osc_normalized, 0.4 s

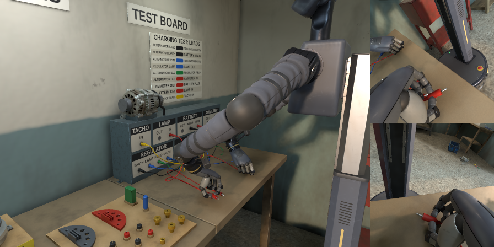R 289 39 2, -20 -25 -95, -79 62 0, 0, tips 17 35 106, 19 56 107, 6 45 63, -10 41 56, -22 42 51. L 296 380 26, -13 4 -99, 30 95 0, 0, tips 18 -37 105, 19 -57 107, 7 -45 62, -10 -43 56, -22 -42 51. Base. Camera -129 1115 496, 59 -78 -21, -80 -60 0

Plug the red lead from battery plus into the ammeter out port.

[-0.001, 0.001, 0.125, 0.000, 0.000, 0.000, 0.99, -0.003, -0.016, 0.007, -0.002, 0.016, 0.007, 0.000, 0.000, 0.000, -0.004, 0.007, -0.003, 0.000, 0.000, 0.000, 0.000, 0.000, 0.000, 0.000, 0.000, 0.000, 0.99, 0.000, 0.000, 0.000, 0.000, 0.000, 0.000, 0.000, 0.000, 0.000, 0.000, 0.000, 0.000, 0.000, 0.000, 0.000, 0.000, 0.000, 0.000]
